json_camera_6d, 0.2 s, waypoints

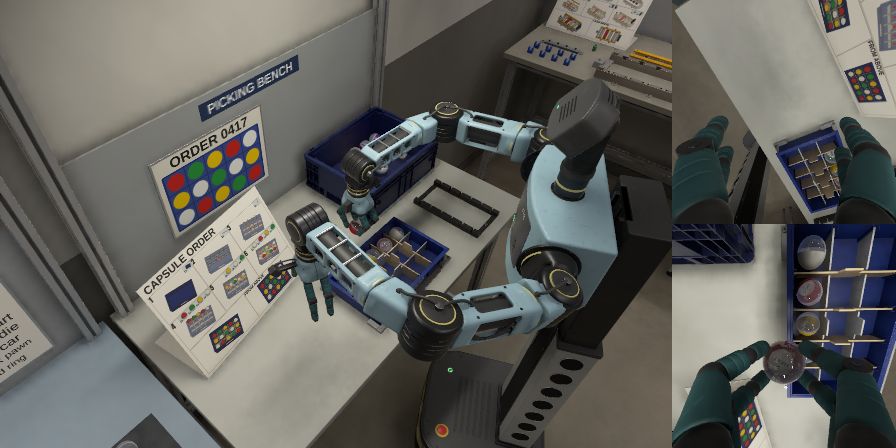R 61 1 1392, 2 67 75, 75 49 -45, 29, tips 19 -22 131, 19 23 131, -19 23 131, -19 -23 131. L -55 153 1115, 0 69 72, -40 -66 64, 112, tips 18 66 131, 19 -66 131, -19 -66 131, -19 66 131. Base. Camera 1160, 0 -69 -72
{"right": {"position": [0.061, 0.001, 1.392], "rotation": [0.664, -0.566, 0.490, 0.748, 0.486, -0.452], "gripper": 0.029, "thumb": [0.019, -0.022, 0.131], "index": [0.019, 0.023, 0.131], "middle": [-0.019, 0.023, 0.131], "ring": [-0.019, -0.023, 0.131]}, "left": {"position": [-0.055, 0.153, 1.115], "rotation": [-0.918, 0.287, -0.274, -0.397, -0.662, 0.636], "gripper": 0.112, "thumb": [0.018, 0.066, 0.131], "index": [0.019, -0.066, 0.131], "middle": [-0.019, -0.066, 0.131], "ring": [-0.019, 0.066, 0.131]}, "base": [0.000, 0.000, 0.000]}

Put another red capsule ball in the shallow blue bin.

{"right": {"position": [0.042, 0.070, 1.374], "rotation": [0.664, -0.550, 0.507, 0.748, 0.487, -0.452], "gripper": 0.014, "thumb": [0.019, -0.015, 0.129], "index": [0.019, 0.010, 0.127], "middle": [-0.019, 0.010, 0.127], "ring": [-0.019, -0.010, 0.127]}, "left": {"position": [-0.055, 0.153, 1.115], "rotation": [-0.918, 0.287, -0.273, -0.396, -0.662, 0.636], "gripper": 0.112, "thumb": [0.019, 0.066, 0.131], "index": [0.019, -0.066, 0.131], "middle": [-0.019, -0.065, 0.131], "ring": [-0.019, 0.066, 0.131]}, "base": [0.000, 0.000, 0.000]}
